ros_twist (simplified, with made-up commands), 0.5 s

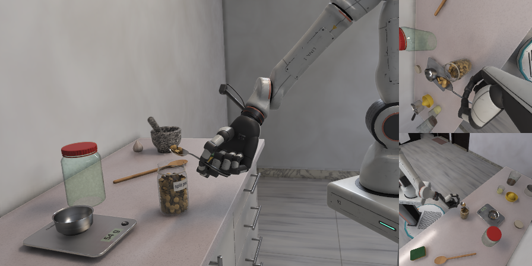R 556 -119 145, 84 54 -9, 12 -33 -94, 0, tips 27 56 154, 29 74 156, 9 64 89, -15 61 79, -31 59 73. Camera 882 684 430, -36 -90 -23, -92 39 -6

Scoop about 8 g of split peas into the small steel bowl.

twist: {linear: {x: -0.003, y: 0.005, z: 0.012}, angular: {x: 0.20, y: 0.15, z: 0.00}}
gripper: {position: 0.000}
thumb: {thumb_x: 0.000, thumb_y: 0.000, thumb_z: 0.000}
index: {index_x: 0.000, index_y: 0.000, index_z: 0.000}
middle: {middle_x: 0.000, middle_y: 0.000, middle_z: 0.000}
ring: {ring_x: 0.000, ring_y: 0.000, ring_z: 0.000}
little: {little_x: 0.000, little_y: 0.000, little_z: 0.000}
